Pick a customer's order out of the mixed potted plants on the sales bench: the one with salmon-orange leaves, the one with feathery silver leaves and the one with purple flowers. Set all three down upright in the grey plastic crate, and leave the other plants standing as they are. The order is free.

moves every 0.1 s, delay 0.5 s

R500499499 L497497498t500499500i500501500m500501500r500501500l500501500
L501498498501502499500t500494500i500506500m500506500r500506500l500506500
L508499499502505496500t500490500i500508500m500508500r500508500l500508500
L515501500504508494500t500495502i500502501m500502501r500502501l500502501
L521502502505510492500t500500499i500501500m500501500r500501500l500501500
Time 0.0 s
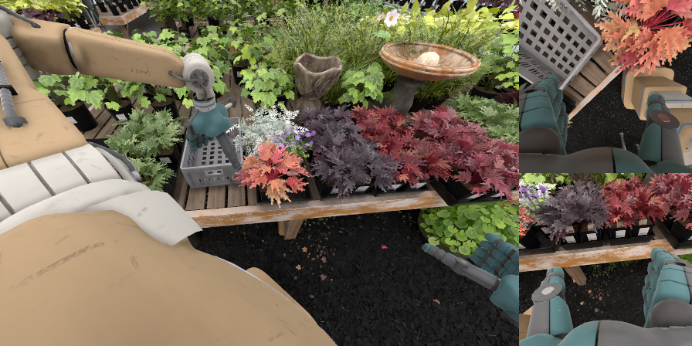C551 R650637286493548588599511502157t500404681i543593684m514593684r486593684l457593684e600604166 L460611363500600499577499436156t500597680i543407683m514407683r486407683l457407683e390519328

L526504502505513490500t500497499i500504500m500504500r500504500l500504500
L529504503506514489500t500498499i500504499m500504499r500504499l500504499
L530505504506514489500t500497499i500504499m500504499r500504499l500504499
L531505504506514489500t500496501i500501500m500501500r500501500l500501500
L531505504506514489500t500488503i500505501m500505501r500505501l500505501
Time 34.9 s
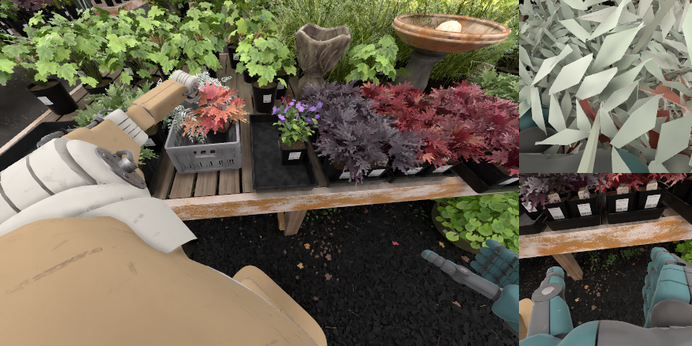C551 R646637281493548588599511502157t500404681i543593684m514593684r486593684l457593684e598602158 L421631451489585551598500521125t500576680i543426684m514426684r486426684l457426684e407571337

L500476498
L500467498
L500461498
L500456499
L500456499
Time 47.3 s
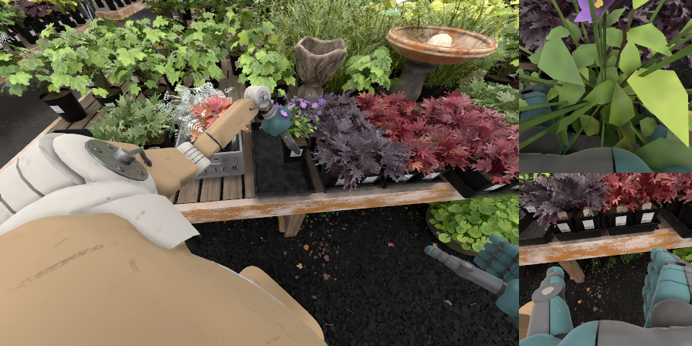C551 R648635283493548588599511502157t500404681i543593684m514593684r486593684l457593684e599602161 L535630404558581511518500402114t500571681i543432684m514432684r486431684l457432684e444596335

R500478499e500482506 L499477499e505478500
R500478499e500482506 L499477499e505478500
R499479499e499482507 L499479499e505479500
R499479499e499482506 L499478499e505478500
R499478499e500481506 L499476499e505478500
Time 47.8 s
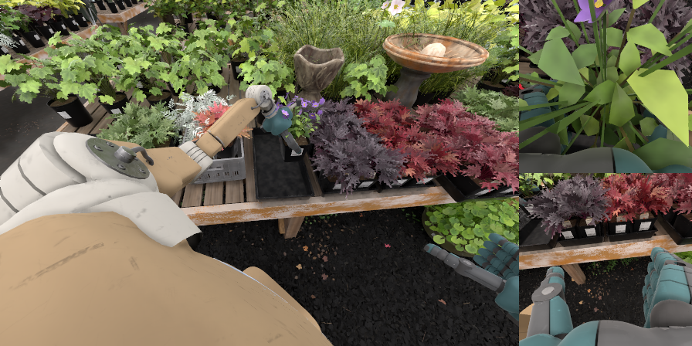C551 R649635285493548588599511502157t500404681i543593684m514593684r486593684l457593684e600603163 L536630405558581511518500402114t500571681i543432684m514432684r486431684l457432684e446596336

R500477499e500481506 L499476499e505478501
R500479499e500482507 L499478499e505478500
R499478499e500481507 L499477499e505478500
R499477500e500481506 L499476499e505477501
R499477499e500481506 L498476499e505478501
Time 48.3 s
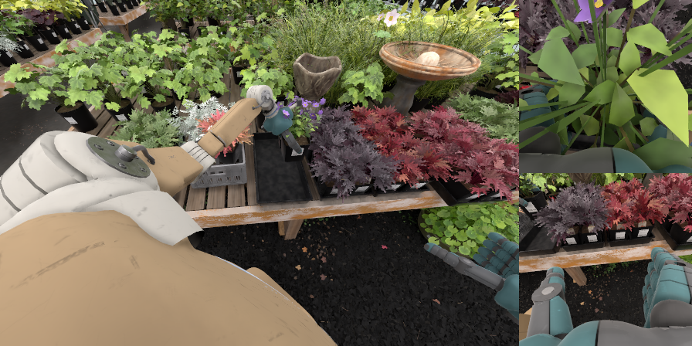C551 R650635286493548588599511502157t500404681i543593684m514593684r486593684l457593684e600603164 L537631406558581511518500402114t500571681i543432684m514432684r486431684l457432684e447596336

R499478499e500482506 L498477499e505478501
R499479499e500482507 L499478499e505478501
R499480499e500482507 L499479499e506479500
R499482499e499483508 L499481499e506479500
R499485499e499485508 L499484499e506482500
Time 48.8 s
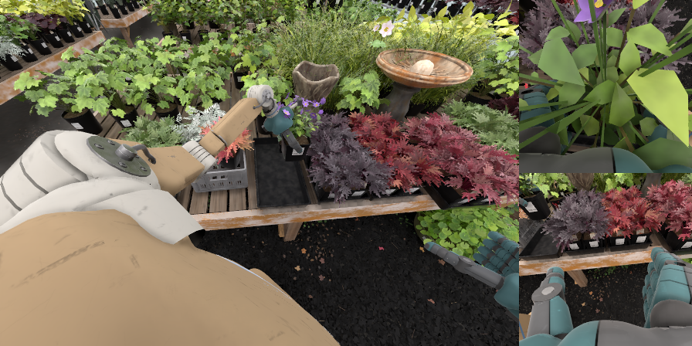C551 R650635286493548588599511502157t500404681i543593684m514593684r486593684l457593684e600604165 L537631407558581511518500402114t500571681i543432684m514432684r486431684l457432684e448596336

R500491499e500491507 L499490499e506489500
hold
hold
R499497499 L499496499
hold
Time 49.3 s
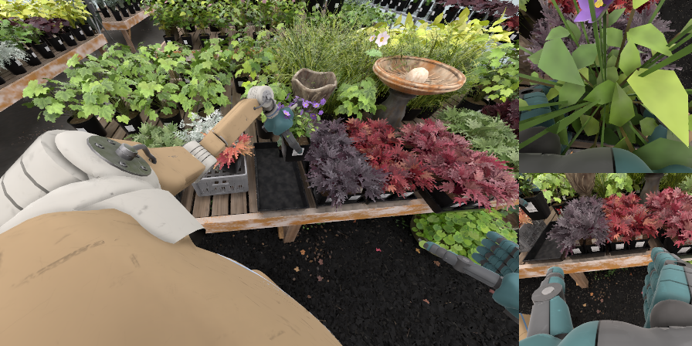C551 R651637287493548588599511502157t500404681i543593684m514593684r486593684l457593684e599604166 L538632407558581511518500402114t500571681i543432684m514432684r486431684l457432684e449596336

hold
L488497495500497500500
L477499492500493500500
L464501488500489499500
L456502486500487499500
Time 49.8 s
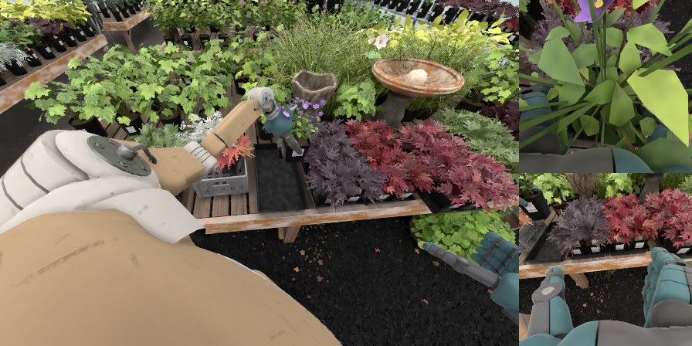C551 R651637287493548588599511502157t500404681i543593684m514593684r486593684l457593684e599604166 L538633407558581511518500402114t500571681i543432684m514432684r486431684l457432684e449596336

L449504484500486500500
R499498500 L448504484500485500500
L447504485500484500500
L447504487500484500500
L447504490500485500500
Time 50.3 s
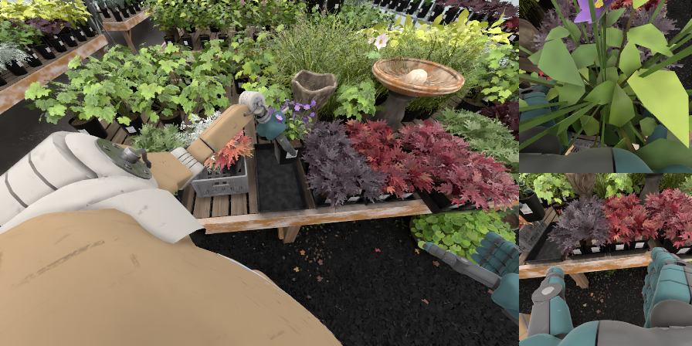C551 R651637286493548588599511502157t500404681i543593684m514593684r486593684l457593684e599604166 L524634403556581519533500406114t500571681i543432684m514432684r486431684l457432684e432599330

L447504493500485500500
L446503497500484500500
L446503500500484500500
L447504504500484500500
L448503507500484500500
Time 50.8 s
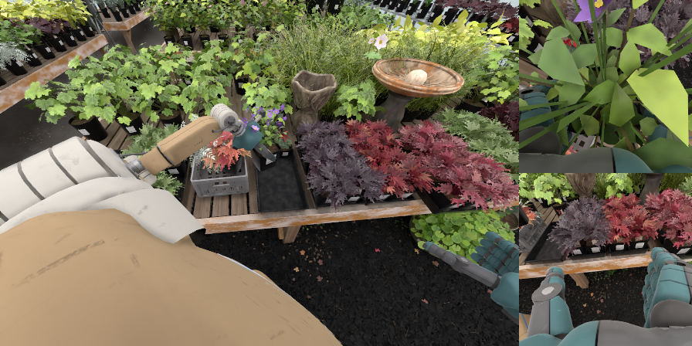C551 R651637287493548588599511502157t500404681i543593684m514593684r486593684l457593684e600605167 L496638396547581535559500419114t500571681i543432684m514432684r486431684l457432684e403592318

L448503510500484500500
L449504512500484500500
L451507512501485501500
L454512511501486501500
L462521509500488501500
